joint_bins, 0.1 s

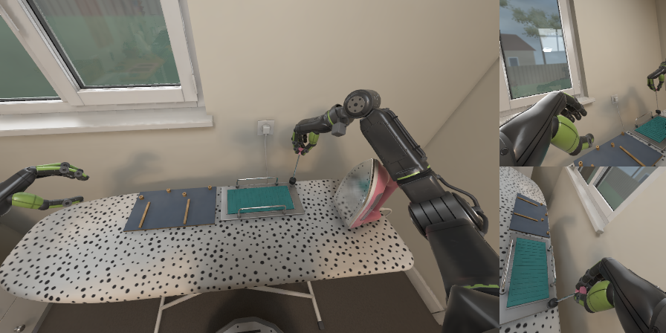R joints 59 41 -34 85 76 -82 -23, 572 -226 1052, 7 3 -100, 63 78 6, 2, tips 16 36 125, 21 55 126, 3 53 126, -13 48 122, -28 50 110. L joints 118 105 -124 107 163 -35 -56, 426 373 1096, 37 -68 -63, -79 14 -60, 36, tips 15 -22 124, 21 -73 126, 4 -72 125, -13 -73 121, -28 -75 109. Torso joints 457. Base. Head -6 43. Camera 104 -7 1432, 73 -7 -68, -10 -100 0

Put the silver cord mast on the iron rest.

127 128 128 128 128 129 127 0 128 128 128 128 128 128 129 127 127 128 128 128 128 128 128 128 128 128 128 128 128 128 95 128 128 128 128 128 128 128 128 128 128 128 128 128 128 128 128 128 128 128 128 128
